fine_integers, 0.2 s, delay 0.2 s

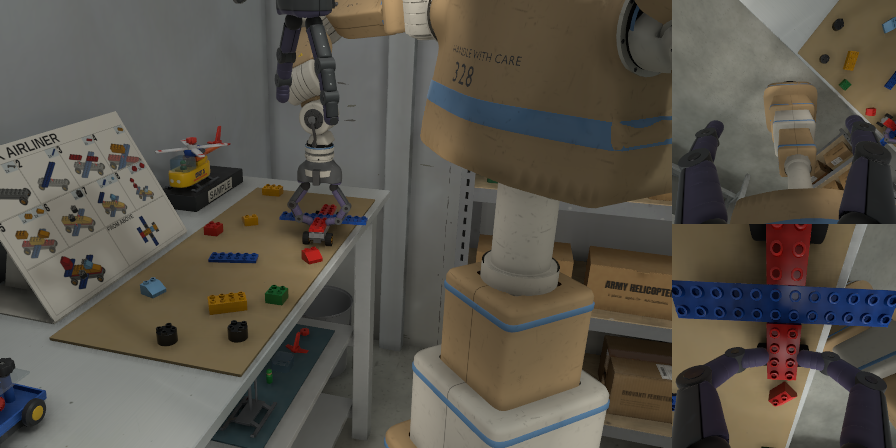R 195 -400 843, 0 0 -100, -82 57 0, 26, tips 0 -22 130, 0 20 129. L 407 45 1195, 0 0 -100, 0 -100 0, 126, tips 0 75 146, 0 -74 147. Base. Camera 684 723 1326, -40 -84 -36, -91 42 0
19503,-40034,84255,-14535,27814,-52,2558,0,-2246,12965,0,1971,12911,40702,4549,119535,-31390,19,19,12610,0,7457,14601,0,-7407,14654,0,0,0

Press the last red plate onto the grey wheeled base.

19483,-40046,84310,-14561,27823,-38,2764,0,-2461,12986,0,2151,12928,40731,4530,119547,-31376,19,27,12610,0,7457,14601,0,-7407,14654,-5,-1,-3
